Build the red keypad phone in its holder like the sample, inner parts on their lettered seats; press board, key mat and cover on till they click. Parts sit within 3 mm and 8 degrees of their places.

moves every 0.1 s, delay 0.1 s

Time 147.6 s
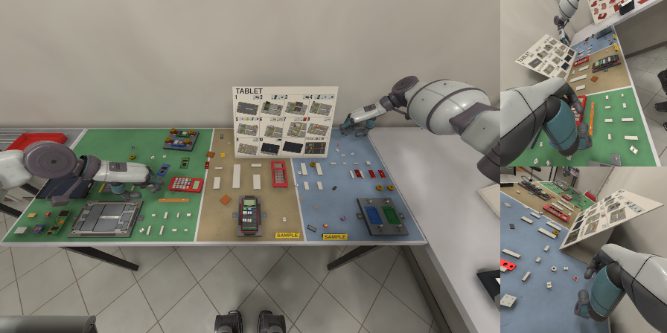C553 R618652417498600500401498515015t524533634i526583635m509554593e631567312 L417637326500600500410500456012t524465633i526419635m509446592e330542232 E500553

R465500532e460502530
R460500520e478500515
R467504510e490502506
R479505505e497502502
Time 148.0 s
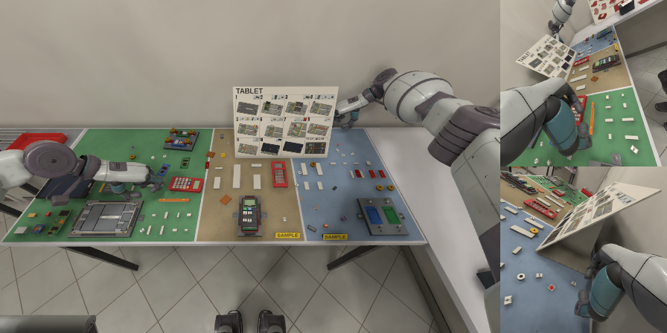C553 R606652426500600500401500516015t524533634i526583635m509554593e620568321 L417637326500600500410500456012t524465633i526419635m509446592e330542232 E500553

R489505502
R494506501
R498505501
R499503500
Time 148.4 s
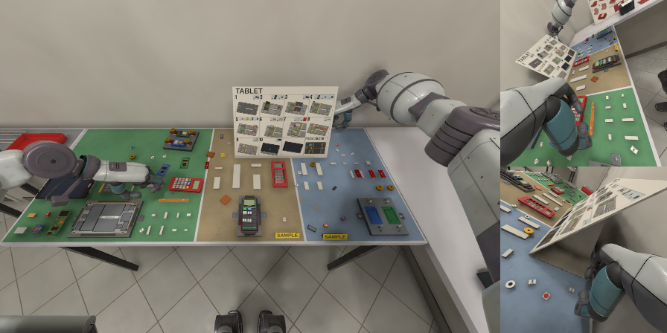C553 R601654427500600501401500516015t524533634i526583635m509554593e618569321 L417637326500600500410500456012t524465633i526419635m509446592e330542232 E500553

hold
hold
R500500500
hold
hold
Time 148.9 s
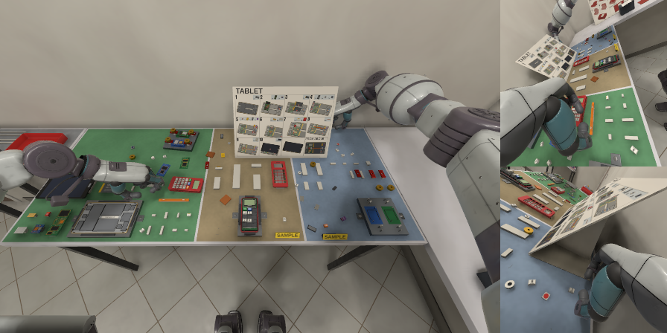C553 R601655427500600501401500516015t524533634i526583635m509554593e618569322 L417637326500600500410500455012t524465633i526419635m509446592e330542232 E500553

R500506497500501500500t500503500i500497500
R500512493500502500500t500504499i501495500
R501517491500502500500
R501517493500502500500t500503500i501495500
R500516495i500495500
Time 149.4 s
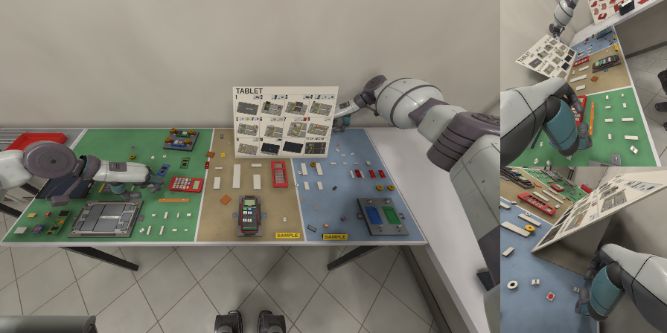C553 R601660424500600500402500518009t524537633i526579635m509554593e621572319 L417637326500600500410501456012t524465633i526419635m509446592e330542232 E500553

R499514498i500495500
R499509500t500502500i501495500
R500506500t500503500i501495500
Rt500504500i501495500
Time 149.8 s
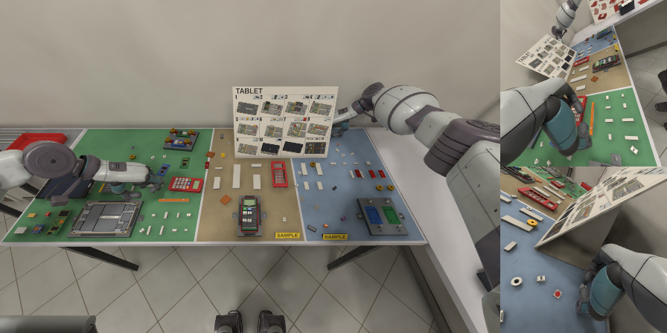C553 R601665423500600500402500519004t524539633i527572635m509554593e620575319 L417637326500600500410500456012t524465633i526419635m509446592e330542232 E500553

Rt500504500i500495500
Rt500505500i500495500
Rt500504500
Rt500502499i500498499
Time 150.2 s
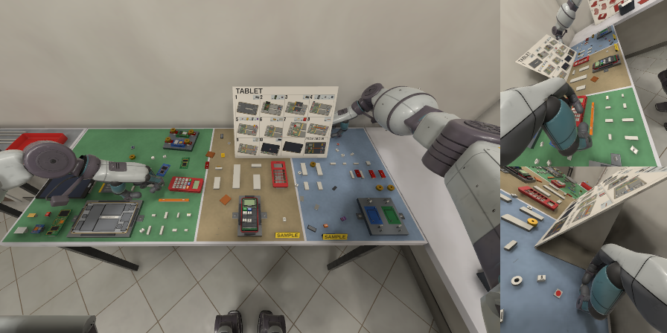C553 R601665424500600500402500519000t524542634i527568636m509554593e619575319 L417637326500600500410500456012t524465633i526419635m509446592e330542232 E500553

Rt501503497i501497497m500500496
hold
Rt501505498i501495498m500500496
R500498500m500500496
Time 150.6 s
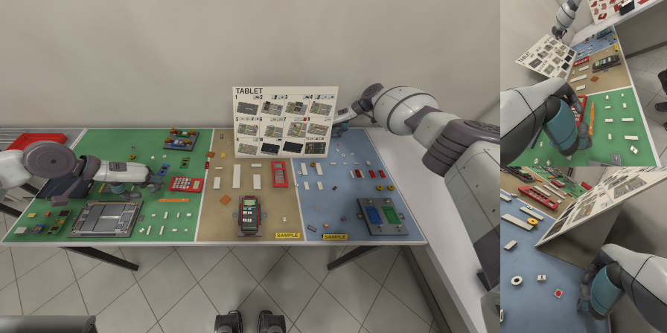C553 R601665423500600500402500519000t524542633i528568635m509554589e620575319 L417637326500600500410500456012t524465633i526419635m509446592e330542232 E500553

R500491500
R501481499t500505498m500500496
R505469493500502500500e527480487
R511464485500505500500i501495497m500500496e540476476
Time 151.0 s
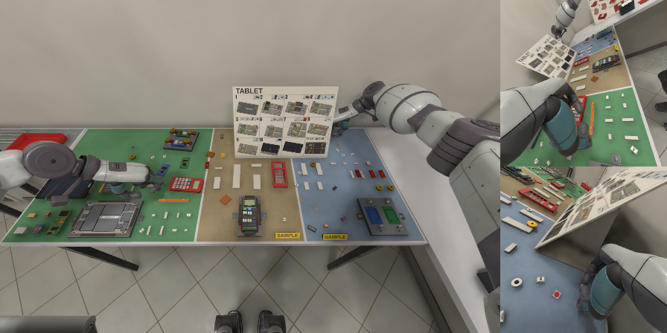C553 R602660423500600500402500519000t524543634i528567636m509554585e625570316 L417637326500600500410501456012t524465633i526419635m509446592e330542232 E500553

R518473470500509501500e553480459
R521490455500513501500e559487447
R518500444500515501500e559488437
R510500439500516501500e554485433
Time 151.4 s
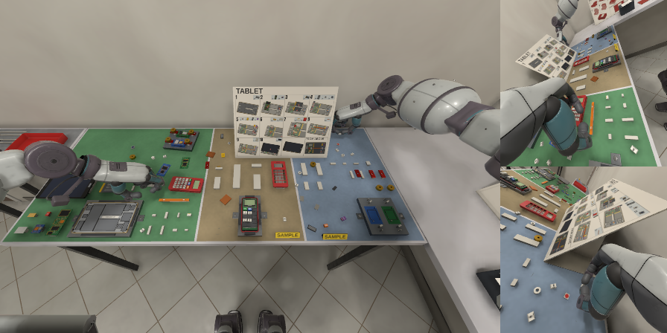C553 R608652413501600500405501531000t524543634i528567636m509554582e643565302 L417637326501600500410501456012t524465633i526419635m509446592e330542232 E500553

R503500435500516502500e547482433
R497501434499517502500
R488499437500518501500
R477501441500518501500
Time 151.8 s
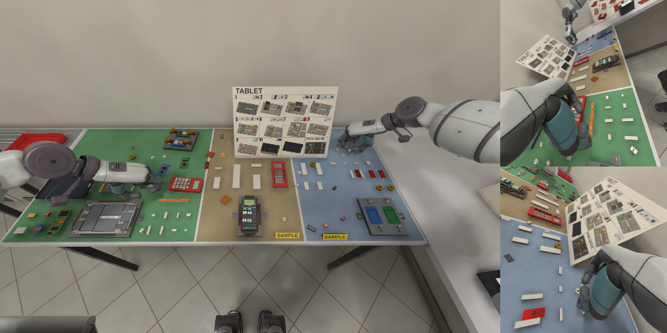C553 R609651383501600500417500555000t524543634i528567636m509554581e665555269 L417637326501600500410501455012t524465633i526419635m509446592e330542232 E500553

R468501451500516501500
R462500464499515501500
R458500472499513501500
R454501475499513501500
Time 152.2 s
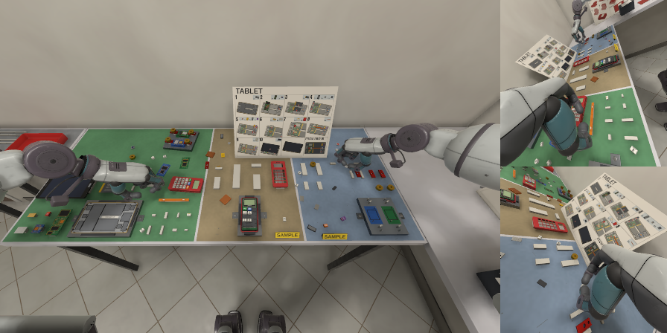C553 R596651365500600501432500573000t524543634i528567636m509554581e670552259 L417637326500600500410501455012t524465633i526419635m509446592e330542232 E500553

R453501476500513501500
R450500475500514501500
R448500473500515500500
R445500473500516500500
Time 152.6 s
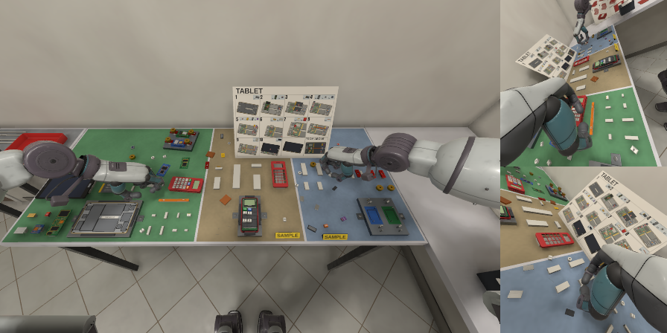C553 R578652355500600500444500583000t524543634i528567636m509554581e669554259 L417637326500600500410500456012t524465633i526419635m509446592e330542232 E500553

R443500473500516500500
R442501472500516500500
R442500472500516500500
R442500472500517500500
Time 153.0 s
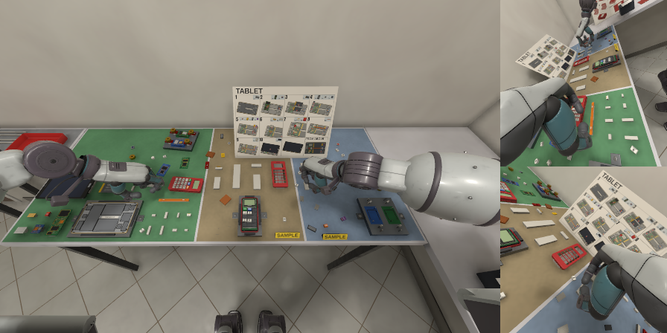C553 R552651342500600500468500595000t524543634i528567636m509554581e661569271 L417637326500600500410500456012t524465633i526419635m509446592e330542232 E500553

R442500471500517500500e460546544
R441501471500516500500e451549546
R442501472500516499500e442553546
R445502472500515499500e436550543
